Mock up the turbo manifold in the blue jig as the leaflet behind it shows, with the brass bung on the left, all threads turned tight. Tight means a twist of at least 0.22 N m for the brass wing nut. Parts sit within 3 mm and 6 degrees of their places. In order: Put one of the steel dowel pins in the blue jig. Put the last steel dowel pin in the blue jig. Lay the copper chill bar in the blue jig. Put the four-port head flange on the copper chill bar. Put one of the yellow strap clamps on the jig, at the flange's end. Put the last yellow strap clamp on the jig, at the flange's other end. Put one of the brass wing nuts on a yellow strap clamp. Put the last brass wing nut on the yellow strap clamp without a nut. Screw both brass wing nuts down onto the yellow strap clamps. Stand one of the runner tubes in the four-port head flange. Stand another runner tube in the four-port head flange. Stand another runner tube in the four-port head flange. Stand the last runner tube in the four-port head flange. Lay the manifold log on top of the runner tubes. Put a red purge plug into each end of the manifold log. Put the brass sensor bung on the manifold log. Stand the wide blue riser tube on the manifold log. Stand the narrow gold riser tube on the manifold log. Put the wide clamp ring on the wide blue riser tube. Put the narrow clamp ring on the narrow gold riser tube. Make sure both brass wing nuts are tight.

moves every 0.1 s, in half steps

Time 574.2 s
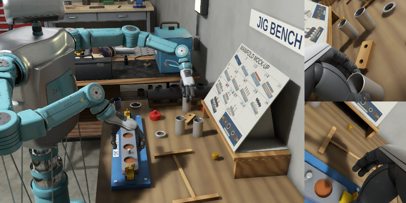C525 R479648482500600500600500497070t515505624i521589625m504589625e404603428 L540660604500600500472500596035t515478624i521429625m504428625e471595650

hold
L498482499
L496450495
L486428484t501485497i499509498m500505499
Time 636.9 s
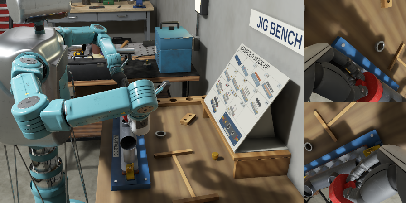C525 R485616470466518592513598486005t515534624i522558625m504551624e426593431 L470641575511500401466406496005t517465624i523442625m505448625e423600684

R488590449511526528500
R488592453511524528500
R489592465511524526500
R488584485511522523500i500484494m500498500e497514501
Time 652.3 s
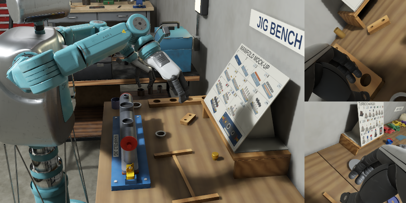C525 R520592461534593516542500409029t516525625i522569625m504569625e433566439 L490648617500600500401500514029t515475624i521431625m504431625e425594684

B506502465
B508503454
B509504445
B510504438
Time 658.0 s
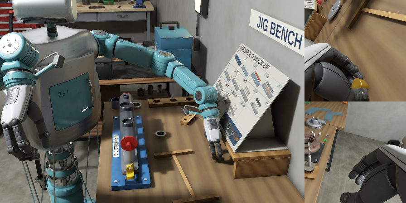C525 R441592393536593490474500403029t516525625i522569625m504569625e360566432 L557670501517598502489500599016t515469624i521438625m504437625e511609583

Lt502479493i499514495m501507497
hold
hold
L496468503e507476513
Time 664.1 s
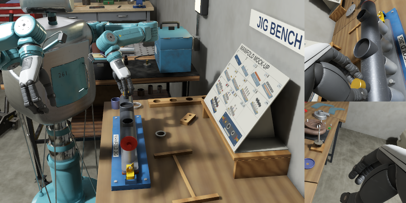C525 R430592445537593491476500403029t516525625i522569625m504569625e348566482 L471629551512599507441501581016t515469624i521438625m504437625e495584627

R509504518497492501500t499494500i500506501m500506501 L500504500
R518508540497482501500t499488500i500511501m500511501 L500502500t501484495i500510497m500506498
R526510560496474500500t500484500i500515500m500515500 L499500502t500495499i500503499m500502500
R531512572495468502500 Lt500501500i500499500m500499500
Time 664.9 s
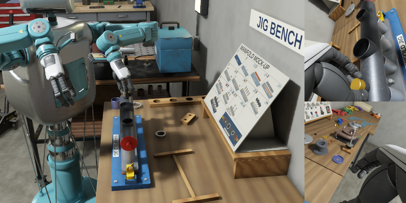C525 R441596470537593498513492401062t515508625i522585625m504585625e348566482 L471629551511599507442500581022t514472624i521435626m504434625e495584627

R536516588495462502500e520492501 Lt500507500i500491500m500494500
R537516586494462504500e524490501 Lt501505500i500494500m500496500e499494502
R539516587495462502500e529490501
R538516589493460501500e532488503 L502494501
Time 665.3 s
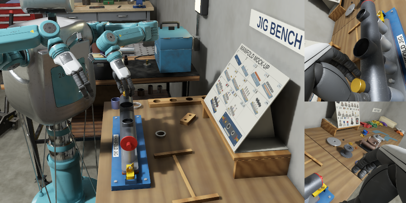C525 R449600489536593503540488409062t515508625i522585625m504585625e354564482 L471629551511599507442501581034t515478624i521428626m504428625e495583627

R536516588493460501500 L505468503
R537514586495462502500 L512442506499502497500t500502500i500498500m500498500
R536516588495462502500 L538450522503506495500t500508500i500493500m500493500
R538516589493462501500e551486510 L569472537505510491500t500507500
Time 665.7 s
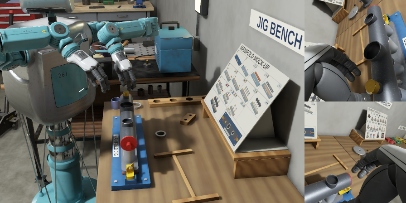C525 R456603508533594508564484425062t515508625i522585625m504585625e363562483 L475620553513599508443501582039t515480624i521425626m504426625e496579630

R538516589493462501500e554486514 L591492546505510491500
R539514587495462502500e556486517 L595502551503510490500
R537516586495462502500 L595506551503510490500
R537514586495462502500 L594506550505510491500
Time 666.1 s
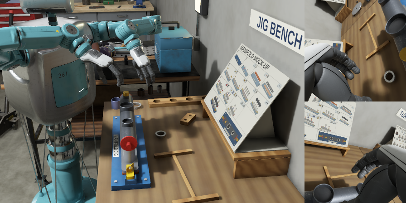C525 R464607527529595512582482446062t515508625i522585625m504585625e374559486 L495620563521597509450503586048t515485624i521421626m504422625e499581648

R538514589493462501500 L595506551505510491500e501508577
R538516589493462501500 L595506551503512490500e497508572
R538516589493462501500 L595504551503512490500e494510564
R538514589495462502500 L595506551505510489500e492508559
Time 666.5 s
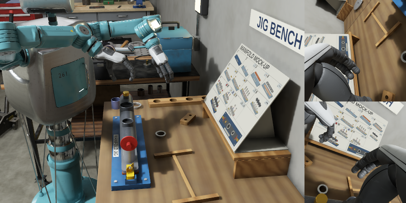C525 R472610546524596514594481473062t515508625i522585625m504585625e388558492 L515621574528596510457503590048t515485624i521421626m504422625e499583663

R538514589495462502500 L595506551505510489500
R537516586493464501500e562502541 L595506551503510490500
R537516586493464501500e561504544 L595506551503510490500
R538516589495462502500e559504548 L595504551505510491500
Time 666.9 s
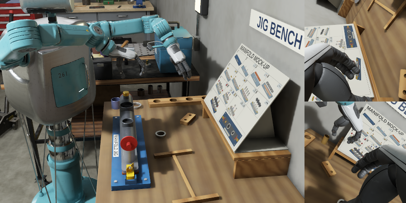C525 R480613565518597514598481500062t515508625i522585625m504585625e402558501 L536622585535593510464503593048t515485624i521421626m504421625e497585673

R538516589495462502500 L595506551505512489500
R538514589493462501500 L595504551504512488500
R535516590493462501500 L595506551503510490500
R533516589493462501500 L595508551503510490500
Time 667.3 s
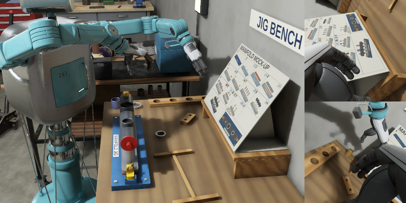C525 R487616584513598514595484528062t515508625i522585625m504585625e414561513 L557623595542590510472503596048t515485624i521421626m504421625e496587676

R522520590495462502500 L594518550504512488500
R506524590496462500500e544546547 L590530548505512489500
R479530581494462499500e536566530 L581548543505510489500e502514487
R455534567493462501500e529574515 L571566536505510489500e506528476
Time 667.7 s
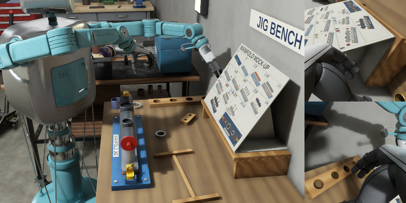C525 R488622602508599512583487554062t515508625i522585625m504585625e424570523 L576630605549587508480502598048t515485624i521421626m504421625e497590674

R433534549493462501500e513554500 L555582528504510488500e502542479
R419532535493462501500e502528492 L535598520503510490500
R413536521493464501500e497518485 L518594514505510491500
R414538515494464504500 L508580506504508493500
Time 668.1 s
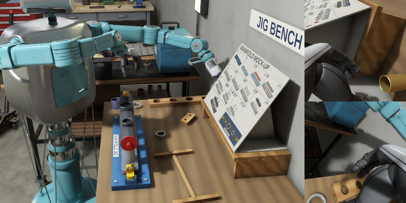C525 R472629611505600508565491575062t515508625i522585625m504585625e425578522 L584648610555583507487500599048t515485624i521421626m504421625e498599669

R418548512494462504500e498544486 L504546502
R427558512492462503500e502560492 L500516500
R442572509492462503500e503578499 L498502499501500498500
R458584508494462504500e500590504
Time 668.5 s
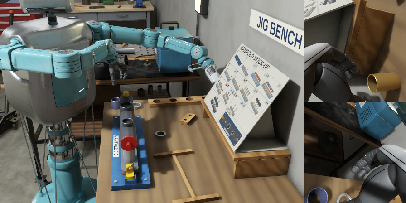C525 R457641613502600503542496591062t515508625i522585625m504585625e425590520 L585654610557582507489500599048t515485624i521421626m504421625e497602668

R475584505495468502500e496596512
R487574503495474502500e493588514
R495544502497484501500e495556511
R500516500
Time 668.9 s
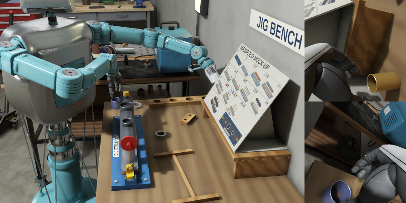C525 R453656613500600501524499597062t515508625i522585625m504585625e424607522 L585654610557582507489500599048t515485624i521421626m504421625e497602669

hold
hold
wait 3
R501498503
hold
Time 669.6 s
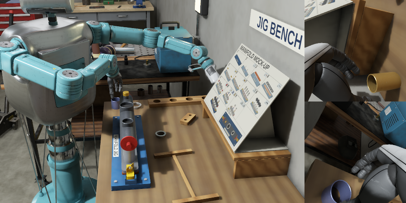C525 R453656613500600501524499597062t515508625i522585625m504585625e424608522 L585654610557582507489500599048t515485624i521421626m504421625e497602669

R502498501
hold
hold
hold
R497524501e494526504
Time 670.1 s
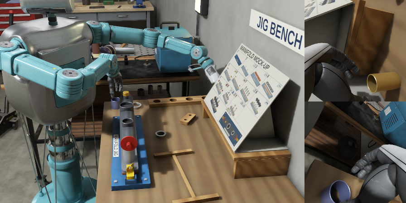C525 R453656613500600501524499597062t515508625i522585625m504585625e424607522 L585654610557582507489500599048t515485624i521421626m504421625e497602669

R496546500t500503500i500497500m500497500e486550506
R498552499i499498500m500499500e486552506
R498544499t500509500i499495500m500497500e486544506
R500528500t500501500i500499500m500499500e491528504
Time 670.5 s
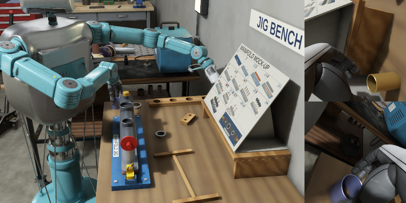C525 R453666614500600501524499597053t516514625i521582626m504583625e421617523 L585654610557582507489500599048t515485624i521421626m504421625e497602669

R500510500t500507500i500495500m500497500e496510503
Rt500498500i501500500m500499500
Rt500501500i500498500m500498500
Rt500504500i500495500m500495500
Rt500504500
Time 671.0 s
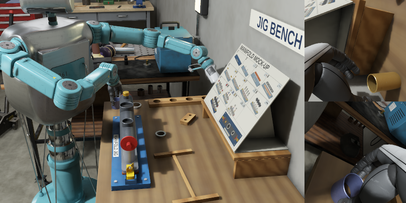C525 R453667614500600501524499597049t516515625i521578626m504580625e421619523 L585654610557582507489500599048t515485624i521421626m504421625e497602669

Rt500504500i500495500m500495500
Rt500499500i500499500m500495500
Rt500501500i500499500m500499500
Rt500509498i500495499m500499499
Rt501517497i500490498m500497499
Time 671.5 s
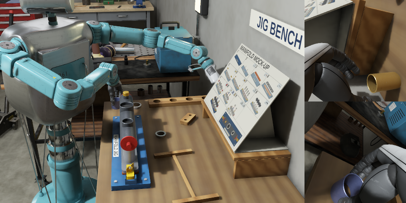C525 R453667613500600501524499597044t516517625i521575626m504576625e421618523 L585654610557582507489500599048t515485624i521421626m504421625e497602669

Rt501520496i499488498m500495499
Rm500494499
Ri499486497m500493498
hold
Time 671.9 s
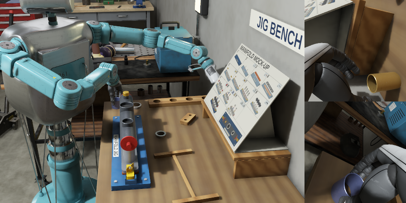C525 R453667613500600501524499597041t515519624i521575625m504576625e421619523 L585654610557582507489500599048t515485624i521421626m504421625e497602669

hold
R500466500
R501432498
R503412495
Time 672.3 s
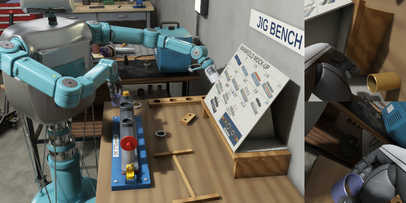C525 R453660613500600501524499597041t515519624i521574625m504575625e422615523 L585654610557582507489500599048t515485624i521421626m504421625e497602669

R503408490e515434488
R505406482e514406478
R506410474e506402474
R509414464e496426473
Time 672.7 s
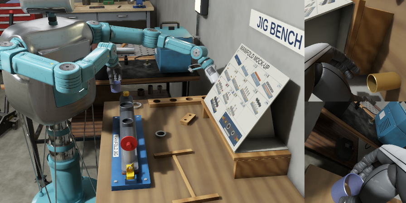C525 R454640610500600500524499597041t515519624i521574625m504575625e424598519 L585654610557582507489500599048t515485624i521421626m504421625e497602669

R511418456
R513426444
R517436432
R521444419
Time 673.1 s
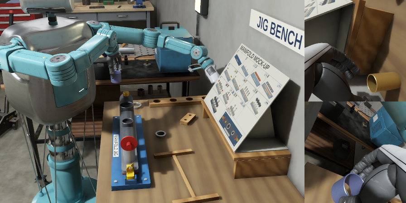C525 R457624598500600501524499597041t515519624i521574625m504575625e421590512 L585654610557582507489500599048t515485624i521421626m504421625e497602669

R525452407
R527462399
R527472395
R528484393
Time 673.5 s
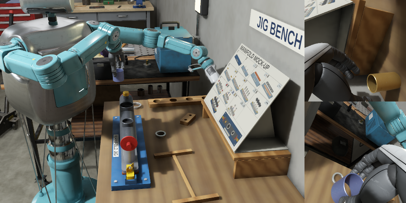C525 R462616577500600501524499597041t515519624i521574625m504575625e414589502 L585654610557582507489500599048t515485624i521421626m504421625e497602669

R528490391
R528494391
R528494391
R528494391498502499500
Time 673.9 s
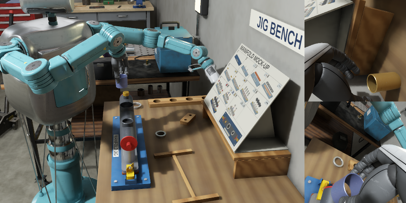C525 R468614554500600501524499597041t515519624i521574625m504575625e408591496 L585654610557582507489500599048t515485624i521421626m504421625e497602669

R528494393
R526502396
R525514407
R517532441
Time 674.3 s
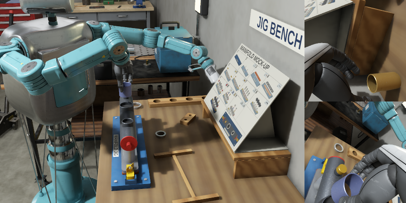C525 R473615532500600501524499597041t515519624i521574625m504575625e406591495 L585654610557582507489500599048t515485624i521421626m504421625e497602669

R506542474
R501532494
hold
hold
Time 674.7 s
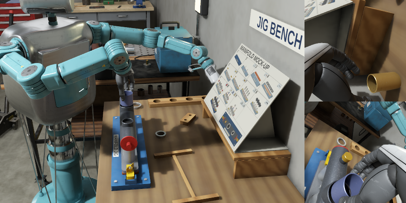C525 R474621529501600501524499597041t515519624i521574625m504575625e405594494 L585654610557582507489500599048t515485624i521421626m504421625e497602669

hold
R498500499498500499500
hold
R498502499
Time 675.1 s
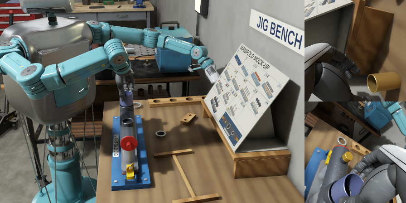C525 R474621529501600500524500597041t515519624i521574625m504575625e405594494 L585654610557582507489500599048t515485624i521421626m504421625e497602669

R497506501
R500508500
R500508500
R500506500
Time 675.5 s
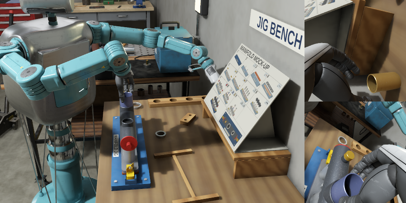C525 R474623529501600500524500597041t515519624i521574625m504575625e405595494 L585654610557582507489500599048t515485624i521421626m504421625e497602669

R500506500
R500508500e495500497
R501512503e496500498
hold
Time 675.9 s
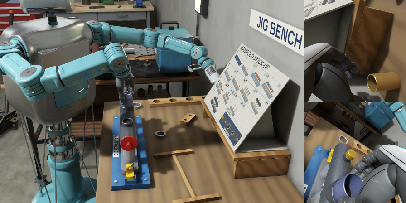C525 R474625529501600500525500597041t515518624i521574625m504575625e404595494 L585654610557582507489500599048t515485624i521421626m504421625e497602669

hold
hold
hold
R500500500 L500522500
Rt501515497i500491498m501496499 L500544500t500496500i500503500m500503500
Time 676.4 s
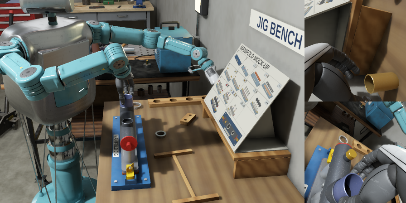C525 R474625529501600500524500597041t515518624i521574625m504575625e404595494 L585657610557582507489500599048t515485624i521421626m504422625e497603668

Rt500505500i500497500m500499500 L500552500i500502500m501501500
Rt500499500i500501500m500501500 L499544502t501490499i500506499m501503499
Rt500499500i500501500m500501500 L499526502t500498500i500502500m500501500
Rt500499500i500502500m500502500 L499510502t500493499i500506499m500504499
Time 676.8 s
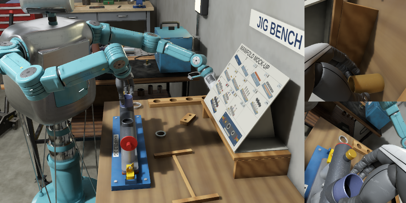C525 R474625529501600500524500597045t515516625i521575625m504576625e404595494 L585665611557582507489500599038t516478624i521426625m504424625e497608666

Rt500498500i500502500m500503500 Lt499504500i500499500m500501500
Rt500495500i500506500m500506500 Lt500500501i500502500m500502500
Rt500494500i500507500 Lt500498501i500503501m500504501
Rt500496500m500504500 Li500504500
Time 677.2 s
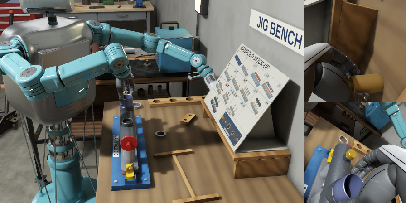C525 R474625529501600500524500597056t515511625i521582625m504582625e404595494 L584665611557582507489500599033t515477625i521429626m504428625e497608666

Lt500495500i500505500m500505500
Lt500499500i500501500m500506500
Lt500496499i500502499m500501499
Lt501488497i500506498m500502498
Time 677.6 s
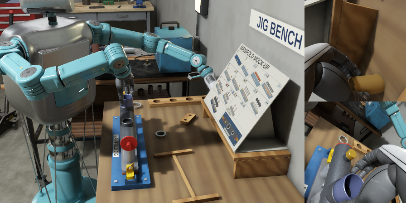C525 R474625529501600500524500597058t515510625i521583625m504583625e404595494 L584665611557582507489500599031t515476625i521430625m504430625e497608666

Lt501481495i500511497m500504498
Lt501481494i500512497m500506498
Lt501482495
Lm500507498
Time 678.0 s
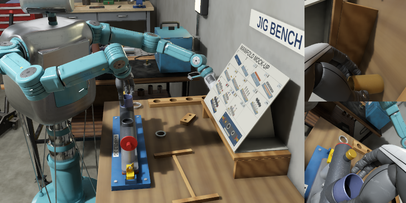C525 R474625529501600500524500597058t515510625i521583625m504583625e404595494 L585665611557582507489500599028t515473624i522431625m504430625e497608666

hold
hold
R500468500 L496466498
R494438499 L490434497
R473426500 L469420495
